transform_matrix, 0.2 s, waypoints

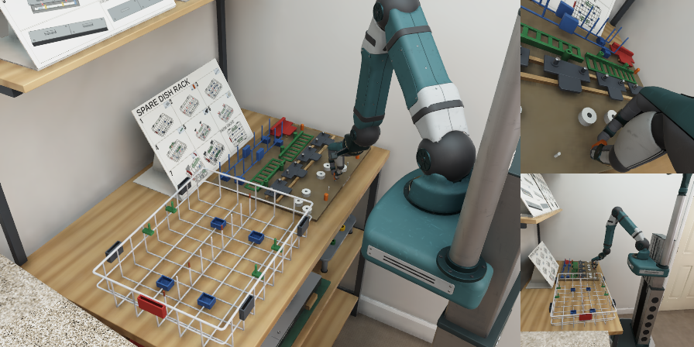R 429 -230 45, 0 0 -100, 83 -56 0, 0, tips 15 36 124, 16 58 126, 6 44 67. Base. Camera -190 963 998, 49 -65 -58, -79 -61 0
matrix: 0.561 0.828 0.001 0.429 0.828 -0.561 0.002 -0.230 0.003 0.000 -1.000 0.045; gripper: 0.000; thumb: 0.015 0.036 0.124; index: 0.016 0.058 0.126; middle: 0.006 0.044 0.067
base: 0.000 0.000 0.000

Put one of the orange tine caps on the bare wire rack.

matrix: 0.337 0.941 -0.005 0.492 0.941 -0.337 0.003 -0.131 0.001 -0.005 -1.000 0.095; gripper: 0.001; thumb: 0.016 0.045 0.121; index: 0.018 0.049 0.122; middle: 0.007 0.045 0.063
base: 0.001 0.000 0.001
